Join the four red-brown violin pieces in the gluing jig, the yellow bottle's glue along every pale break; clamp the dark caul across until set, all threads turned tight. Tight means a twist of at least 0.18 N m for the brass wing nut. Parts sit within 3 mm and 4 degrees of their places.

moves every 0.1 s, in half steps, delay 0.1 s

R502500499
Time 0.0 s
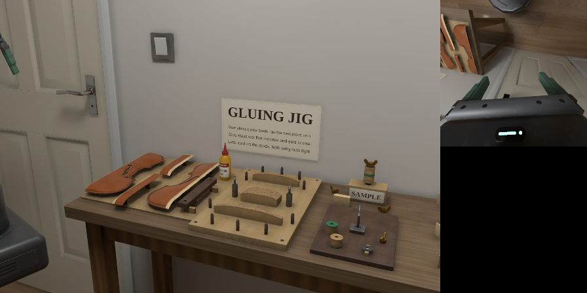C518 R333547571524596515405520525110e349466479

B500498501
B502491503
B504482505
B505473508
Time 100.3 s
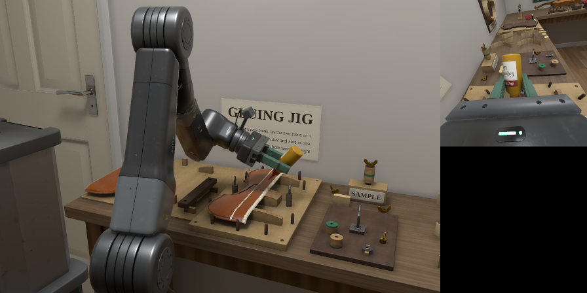C518 R542598502587539470464508407034e470511460

R498512499
hold
R501498498
R501498498502500501500
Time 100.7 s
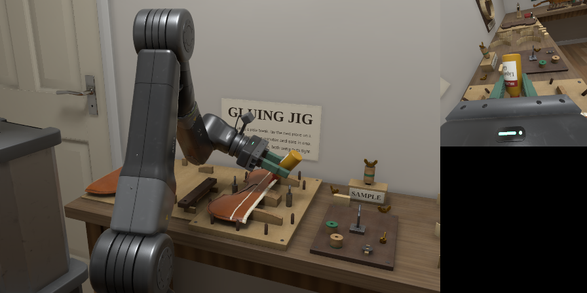C518 R542600502587539470464508407034e470511461

hold
hold
hold
R499508498498500499500
R499516498
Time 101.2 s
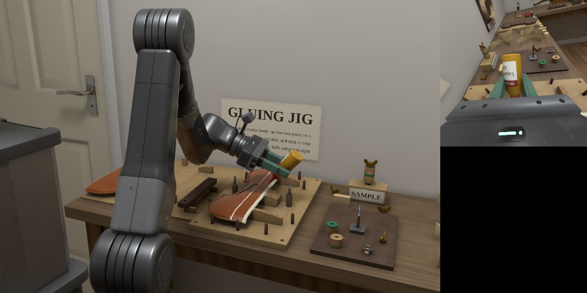C518 R542600502587539470464508407034e470511462

R501516498
R501512498
R503508503
R505502510
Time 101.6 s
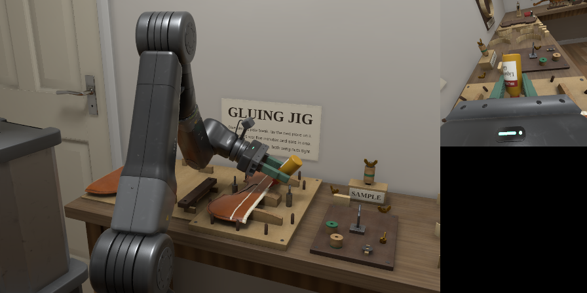C518 R543603502587539470464508407034e471512463

R507498512
R504498509
hold
R500496500
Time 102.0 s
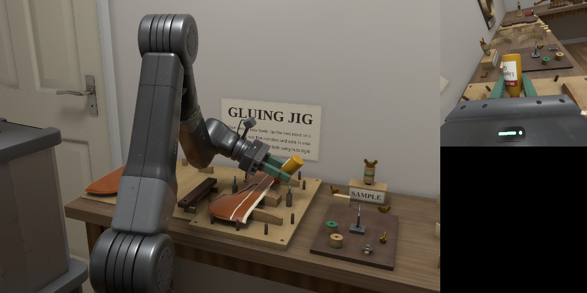C518 R544604505587539469464508407034e472514465

R501490498
R501484498
R499486498
hold
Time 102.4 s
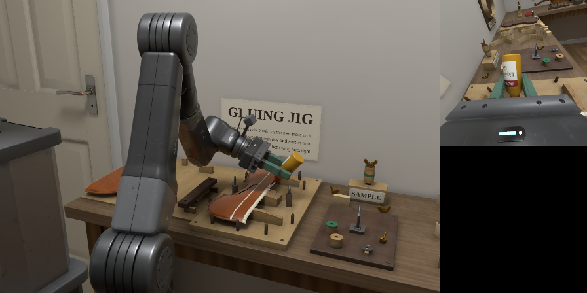C518 R544602505587539470464508407034e472513464

hold
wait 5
R498486499494498500500
R495472503484492504500
R488468511466482511500
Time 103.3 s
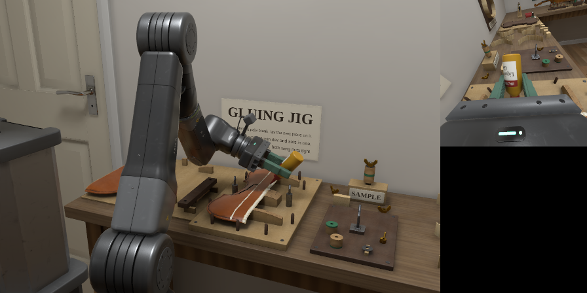C518 R544600505587538469465505406034e471512463

R482470520447474516500
R474476532430468519500
R465482542421464521500
R461490547415462521500
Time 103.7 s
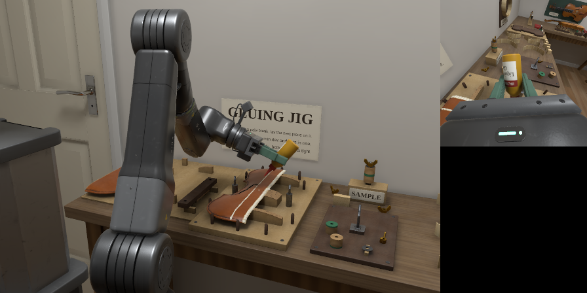C518 R539594511588537471487461409034e467512464

R458492550415460521500
R458498550415462521500
R458500550413464520500
R458504552411464520500
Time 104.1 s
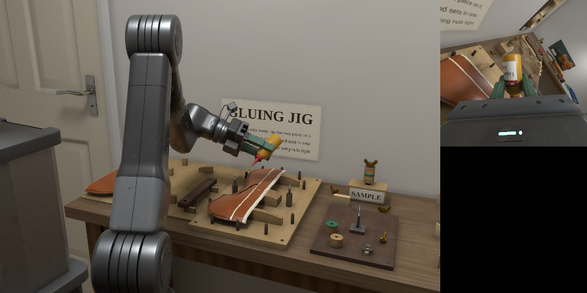C518 R531593520590535474514419443034e464514468

R455506554413464520500
R456510552413464518500
R458512550411464518500
R458514552411464518500
